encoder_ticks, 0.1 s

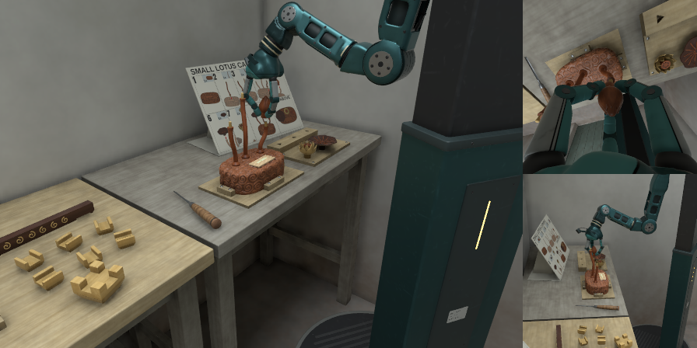R joints -34 2 114 24 -83 146, 348 235 181, 0 1 -100, -30 -95 -1, 17, tips 0 -17 151, 15 9 152, -14 8 152. Torso joints 834. Base. Camera -581 535 443, 87 -27 -42, -30 -95 -1
1661,2069,3346,2321,1104,3705,17,0,-17,151,15,9,152,-14,8,152,834,0,0,2048

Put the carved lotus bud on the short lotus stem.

1645,2074,3335,2292,1103,3712,2,0,-13,149,7,4,148,-8,4,148,834,0,0,2048
